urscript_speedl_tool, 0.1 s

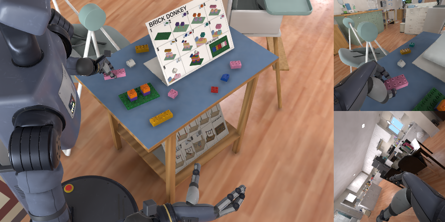R 117 782 435, 51 -7 86, 86 5 -51, 96, tips 15 -12 123, 21 106 124, 4 106 125, -13 107 122, -28 104 102. L -248 1146 1172, 50 86 13, 25 0 -97, 14, tips 15 -25 124, 15 -65 125, 7 -44 68, -10 -40 60, -21 -41 54. Base. Camera 1936, -1 77 64, 100 1 0

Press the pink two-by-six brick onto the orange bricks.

speedl(in_tool([0.000, 0.000, 0.000, 0.00, 0.00, 0.00]), a=5) # right
rq_move(0) # right
set_thumb([0.000, 0.000, 0.000]) # right
set_index([0.000, 0.000, 0.000]) # right
set_middle([0.000, 0.000, 0.000]) # right
set_ring([0.000, 0.000, 0.000]) # right
set_little([0.000, 0.000, 0.000]) # right
speedl(in_tool([0.151, 0.185, 0.013, 0.26, 0.00, -0.43]), a=5) # left
rq_move(255) # left
set_thumb([0.000, 0.000, 0.000]) # left
set_index([0.000, 0.000, 0.000]) # left
set_middle([0.000, 0.000, -0.014]) # left
set_ring([0.001, -0.005, -0.012]) # left
set_little([-0.004, 0.001, -0.010]) # left
set_base([0.000, 0.000, 0.00])
